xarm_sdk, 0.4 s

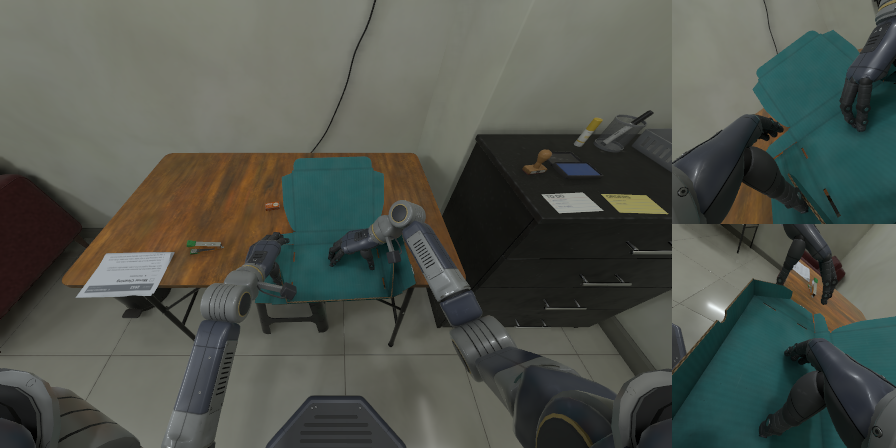R 507 -47 15, -4 4 -100, 12 99 4, 96, tips 15 -13 122, 21 106 124, 4 107 125, -13 107 121, -28 105 102. L 483 150 70, 39 -13 -91, -91 7 -40, 96, tips 15 13 123, 21 -105 124, 4 -106 125, -13 -107 121, -28 -105 102. Base. Head 0 48. Camera 109 0 639, 67 0 -74, 0 -100 0
right.set_servo_cartesian([507.2, -47.2, 14.8, 177.8, -2.5, 173.1])
right.set_gripper_position(850)
right.move_thumb(15.3, -13.1, 122.4)
right.move_index(21.5, 106.1, 124.0)
right.move_middle(4.1, 106.9, 124.9)
right.move_ring(-12.8, 106.9, 121.5)
right.move_little(-28.2, 104.7, 102.0)
left.set_servo_cartesian([483.2, 149.6, 69.6, -156.2, -5.3, -96.4])
left.set_gripper_position(850)
left.move_thumb(15.0, 12.5, 122.9)
left.move_index(20.8, -105.4, 123.7)
left.move_middle(4.3, -106.0, 125.4)
left.move_ring(-12.6, -106.8, 121.3)
left.move_little(-28.0, -104.6, 102.0)
base.move(0.0, 0.0, 0.0)
head.move(0.0, 48.0)

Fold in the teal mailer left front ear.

right.set_servo_cartesian([506.1, -47.6, 5.0, 177.9, -3.1, 173.2])
right.set_gripper_position(792)
right.move_thumb(13.5, -6.9, 123.4)
right.move_index(20.8, 106.1, 124.6)
right.move_middle(3.6, 108.8, 126.0)
right.move_ring(-12.7, 106.7, 121.3)
right.move_little(-28.4, 104.1, 102.8)
left.set_servo_cartesian([471.8, 99.3, 63.4, -156.0, -4.7, -83.6])
left.move_thumb(15.2, 11.1, 123.6)
left.move_index(20.8, -105.0, 124.0)
left.move_ring(-12.7, -106.9, 121.3)
left.move_little(-27.9, -104.7, 101.7)
head.move(-0.1, 48.1)
